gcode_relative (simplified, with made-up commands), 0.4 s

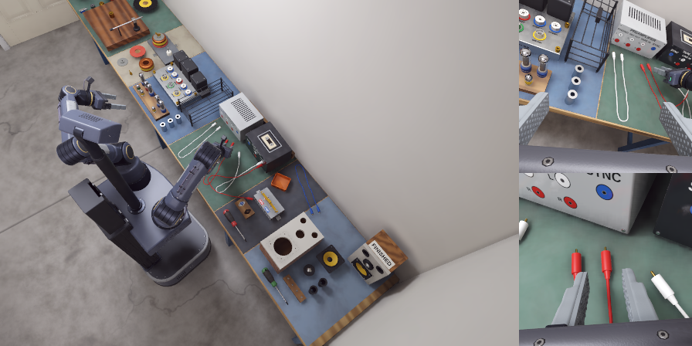R 560 -29 57, 68 25 -69, 35 -94 0, 32. L 209 358 388, 76 -24 -61, -5 -95 31, 110. Base. Camera -70 -846 1779, 34 30 -89, 72 -69 4

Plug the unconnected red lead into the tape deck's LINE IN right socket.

T1 G91 G1 X11.2 Y3.4 Z-10.8 A0.1 B-0.7 C0.5 S29.3
T2 G91 G1 X-0.7 Y0.0 Z0.1
